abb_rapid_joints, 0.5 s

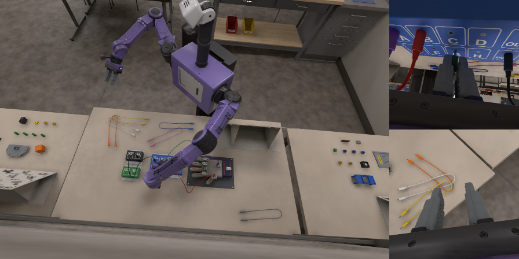R joints 70 120 110 136 81 45 -3, 433 -409 1057, 70 15 -70, 21 -98 -1, 34. L joints 102 19 30 64 18 -101 -113, 479 178 871, -62 -33 -71, 47 -88 0, 10. Torso joints 766. Base. Camera 644 507 1960, -36 -30 -88, -72 69 6
T_ROB_R: MoveAbsJ [69.8,119.8,109.6,135.9,80.8,45.4,-3.4], vmax, fine, tool0;
T_ROB_R: g_MoveTo 34.4;
T_ROB_L: MoveAbsJ [102.4,18.8,29.9,63.7,18.4,-101.3,-112.6], vmax, fine, tool0;
T_ROB_L: g_MoveTo 10.2;
Set_torso [766.4];
Set_base [0.0,0.0,0.0];

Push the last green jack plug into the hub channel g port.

T_ROB_R: MoveAbsJ [69.7,119.4,109.9,135.6,80.4,45.8,-3.1], vmax, fine, tool0;
T_ROB_L: MoveAbsJ [99.4,17.9,30.0,60.8,18.1,-101.0,-113.7], vmax, fine, tool0;
T_ROB_L: g_MoveTo 0.1;
